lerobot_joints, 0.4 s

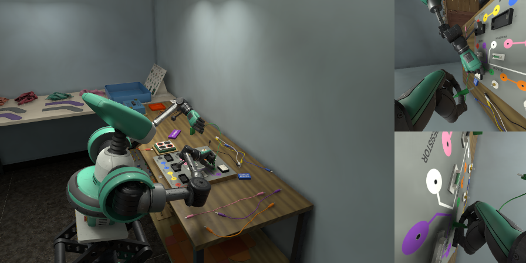R joints 88 -1 -85 80 14 -74 15, 617 144 844, 65 -42 -64, 56 83 2, 0, tips 15 36 106, 18 57 110, 6 45 63, -10 43 56, -22 42 51. L joints 70 50 -18 79 106 -91 -112, 619 290 1002, 69 -32 -65, 43 91 0, 1, tips 19 -35 106, 19 -56 107, 6 -45 63, -10 -43 55, -22 -42 50. Torso joints 148. Base. Camera -35 -1048 1667, 38 83 -41, 91 -41 0
{"right_j1.pos": 87.7, "right_j2.pos": -1.4, "right_j3.pos": -85.0, "right_j4.pos": 80.4, "right_j5.pos": 14.3, "right_j6.pos": -74.0, "right_j7.pos": 15.1, "right_grip.pos": 0, "right_thumb_x.pos": 14.5, "right_thumb_y.pos": 36.0, "right_thumb_z.pos": 105.5, "right_index_x.pos": 18.1, "right_index_y.pos": 56.8, "right_index_z.pos": 110.0, "right_middle_x.pos": 6.3, "right_middle_y.pos": 44.6, "right_middle_z.pos": 62.8, "right_ring_x.pos": -9.7, "right_ring_y.pos": 43.0, "right_ring_z.pos": 56.1, "right_little_x.pos": -21.8, "right_little_y.pos": 41.7, "right_little_z.pos": 50.6, "left_j1.pos": 70.3, "left_j2.pos": 49.6, "left_j3.pos": -18.2, "left_j4.pos": 79.1, "left_j5.pos": 105.6, "left_j6.pos": -90.7, "left_j7.pos": -111.5, "left_grip.pos": 1, "left_thumb_x.pos": 19.1, "left_thumb_y.pos": -34.7, "left_thumb_z.pos": 106.1, "left_index_x.pos": 18.6, "left_index_y.pos": -56.1, "left_index_z.pos": 107.2, "left_middle_x.pos": 6.4, "left_middle_y.pos": -45.4, "left_middle_z.pos": 62.8, "left_ring_x.pos": -10.0, "left_ring_y.pos": -42.8, "left_ring_z.pos": 55.4, "left_little_x.pos": -21.8, "left_little_y.pos": -41.9, "left_little_z.pos": 50.4, "t1.pos": 148.2, "forward.pos": 0.0, "left.pos": 0.0, "turn_left.pos": 0.0}

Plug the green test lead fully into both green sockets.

{"right_j1.pos": 87.4, "right_j2.pos": -1.3, "right_j3.pos": -85.3, "right_j4.pos": 80.2, "right_j5.pos": 14.9, "right_j6.pos": -74.0, "right_j7.pos": 14.8, "right_grip.pos": 0, "right_thumb_x.pos": 20.1, "right_thumb_y.pos": 53.1, "right_thumb_z.pos": 96.3, "right_index_x.pos": 23.1, "right_index_y.pos": 37.0, "right_index_z.pos": 96.0, "right_middle_x.pos": 6.3, "right_middle_y.pos": 44.6, "right_middle_z.pos": 63.8, "right_ring_x.pos": -9.8, "right_ring_y.pos": 43.2, "right_ring_z.pos": 56.1, "right_little_x.pos": -21.8, "right_little_y.pos": 41.7, "right_little_z.pos": 51.6, "left_j1.pos": 70.8, "left_j2.pos": 49.5, "left_j3.pos": -18.4, "left_j4.pos": 78.7, "left_j5.pos": 105.5, "left_j6.pos": -90.8, "left_j7.pos": -111.5, "left_grip.pos": 0, "left_thumb_x.pos": 19.4, "left_thumb_y.pos": -42.3, "left_thumb_z.pos": 102.8, "left_index_x.pos": 20.4, "left_index_y.pos": -48.6, "left_index_z.pos": 102.8, "left_middle_x.pos": 6.3, "left_middle_y.pos": -45.4, "left_middle_z.pos": 62.3, "left_ring_x.pos": -10.1, "left_ring_y.pos": -43.0, "left_ring_z.pos": 55.1, "left_little_x.pos": -22.3, "left_little_y.pos": -42.6, "left_little_z.pos": 50.5, "t1.pos": 147.1, "forward.pos": 0.0, "left.pos": -0.1, "turn_left.pos": 0.0}
